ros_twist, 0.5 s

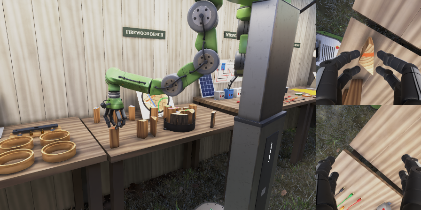R 276 -569 252, 0 0 -100, 81 58 0, 126, tips 18 -74 147, 18 74 147, -18 74 147, -18 -74 147. L 445 401 122, 0 0 -100, 95 30 0, 32, tips 19 24 146, 18 -24 147, -18 -24 147, -18 24 147. Base. Camera -432 888 484, 72 -65 -25, -66 -75 2

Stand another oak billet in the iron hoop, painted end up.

right_twist: {linear: {x: 0.000, y: 0.000, z: 0.000}, angular: {x: 0.00, y: 0.00, z: 0.00}}
right_gripper: {position: 0.126}
right_thumb: {thumb_x: 0.000, thumb_y: 0.000, thumb_z: 0.000}
right_index: {index_x: 0.000, index_y: 0.000, index_z: 0.000}
right_middle: {middle_x: 0.000, middle_y: 0.000, middle_z: 0.000}
right_ring: {ring_x: 0.000, ring_y: 0.000, ring_z: 0.000}
left_twist: {linear: {x: 0.000, y: 0.000, z: -0.021}, angular: {x: -0.01, y: -0.01, z: 0.00}}
left_gripper: {position: 0.020}
left_thumb: {thumb_x: 0.002, thumb_y: -0.012, thumb_z: -0.002}
left_index: {index_x: 0.000, index_y: 0.013, index_z: 0.000}
left_middle: {middle_x: 0.000, middle_y: 0.014, middle_z: 0.000}
left_ring: {ring_x: 0.000, ring_y: -0.018, ring_z: 0.000}
cmd_vel: {linear: {x: 0.000, y: 0.000}, angular: {z: 0.000}}
